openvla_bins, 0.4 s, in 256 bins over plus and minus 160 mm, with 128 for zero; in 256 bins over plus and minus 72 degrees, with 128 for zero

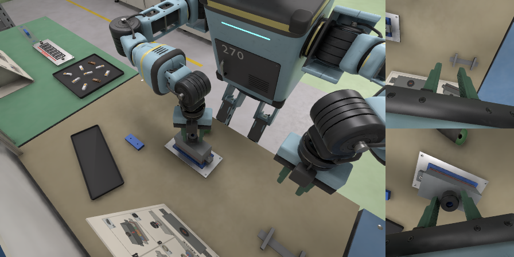R 0 29 685, 0 62 78, 100 7 -5, 43. L 217 121 454, 1 62 78, 75 51 -42, 33. Base. Camera 1504, -1 -62 -78

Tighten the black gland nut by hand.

128 128 128 128 176 189 0 128 128 128 128 128 128 76 128 128 128
